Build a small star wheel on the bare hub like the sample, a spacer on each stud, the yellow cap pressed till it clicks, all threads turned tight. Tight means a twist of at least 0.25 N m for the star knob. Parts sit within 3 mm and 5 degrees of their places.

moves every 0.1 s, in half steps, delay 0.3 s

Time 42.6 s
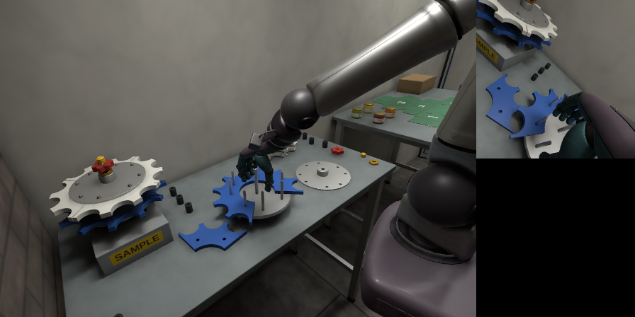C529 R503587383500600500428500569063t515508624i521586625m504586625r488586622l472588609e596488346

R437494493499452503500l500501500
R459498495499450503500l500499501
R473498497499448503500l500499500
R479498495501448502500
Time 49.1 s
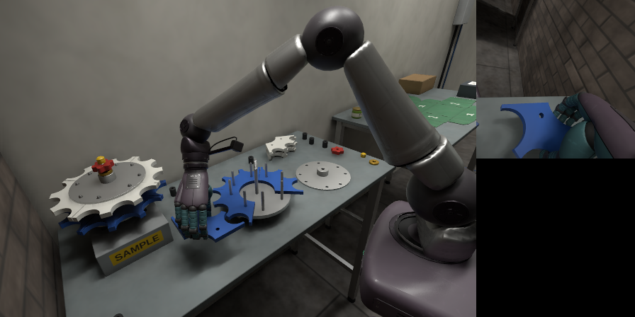C529 R472603366500600500489500401053t516512624i521581625m504579625r488581621l472576609e540507368

R523482496500552500500
R523486496501550502500
R524488498501550502500
R525490500501550502500
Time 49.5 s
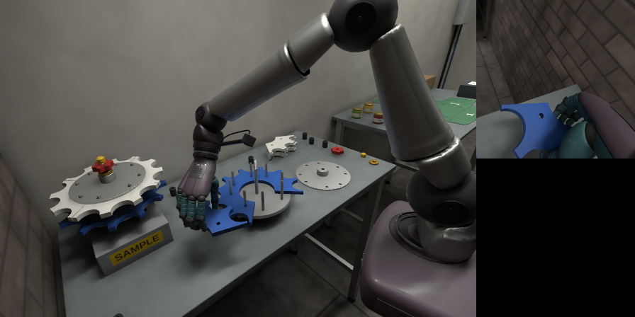C529 R475597365500600500461500408053t515512625i521581625m504579625r488581621l472576609e550500364

R527490499498552501500
R528490501500552500500
R528488501500552500500
R527488503500552500500
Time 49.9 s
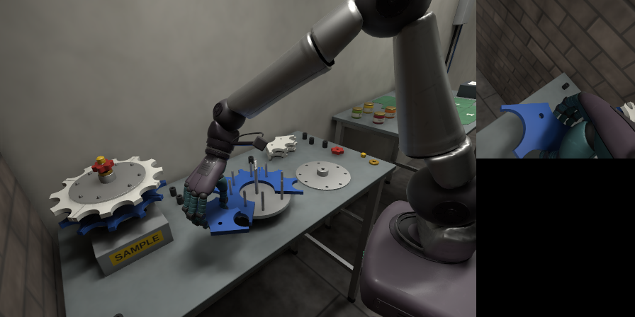C529 R478596365500600501437500422053t515512625i521581625m504579625r488581621l472576609e558495359

R528488505500550500500
R529490507500550500500
R532490508501550502500
R533488509501552502500
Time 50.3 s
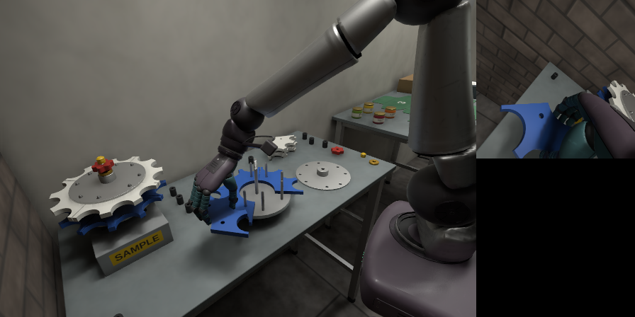C529 R482594365500600500418500443053t515512625i521581625m504579625r488581621l472576609e567491355

R534488511500552500500
R535488513500552500500
R534488516500550500500
R535488517500550500500
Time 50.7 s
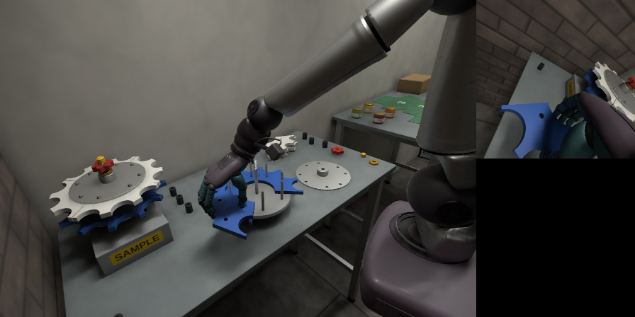C529 R487593366500600500405500469053t515512625i521581625m504579625r488581621l472576609e575489350

R537488521500550500500
R539488524500552500500
R542488527501552502500
R542488532501552502500
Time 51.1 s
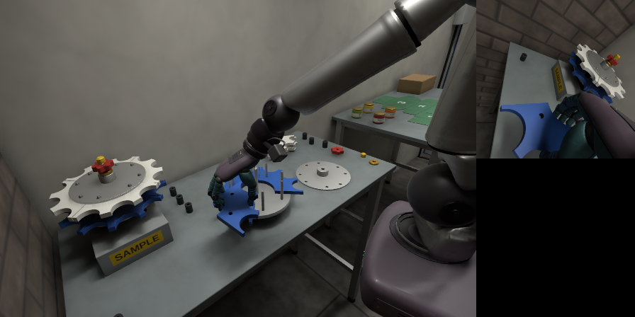C529 R492591369500600500400500496053t515512625i521581625m504579625r488581621l472576609e584487346

R545486537501552502500
R548486542500552500500
R552486549500552500500
R558488555500552500500
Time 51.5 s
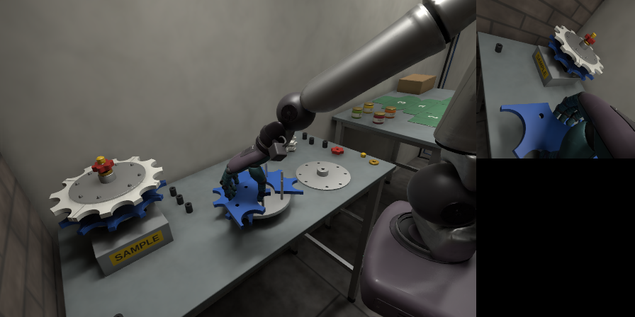C529 R498590373500600500403500525053t515512625i521581625m504579625r488581621l472576609e592487343

R560494559500552500500
R562502559500552500500
R559514554500548500500
R551526543500540500500
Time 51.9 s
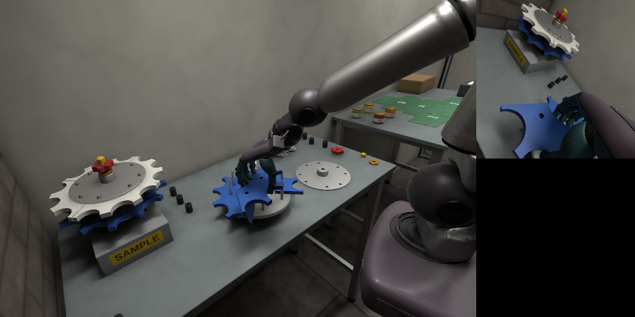C529 R506588381500600500414500551053t515512625i521581625m504579625r488581621l472576609e599488341

R537528530500530500500
R522520515
hold
hold
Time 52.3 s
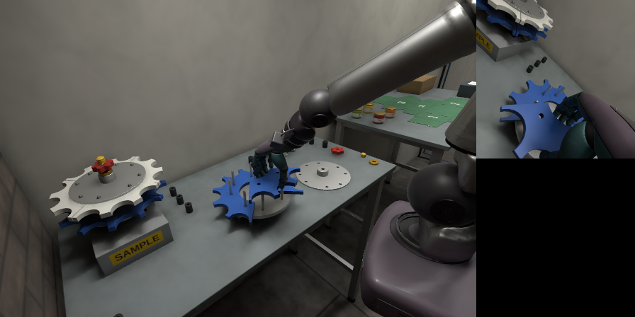C529 R515590389500600500429500571053t515512625i521581625m504579625r488581621l472576609e601488337

hold
hold
R501498502
hold
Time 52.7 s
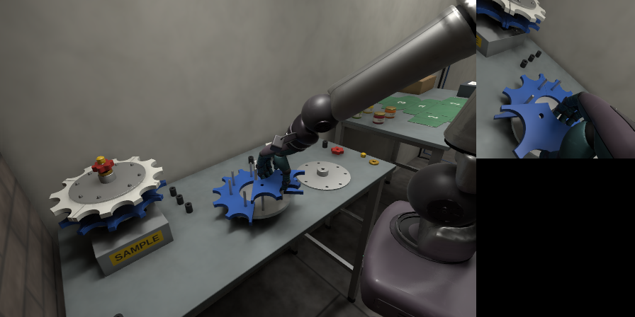C529 R517592390500600500433500574053t515512625i521581625m504579625r488581621l472576609e600488337

R501502502
R501508502497502499500
R503516501
R503522501
R503534501
R503548501
R502560499
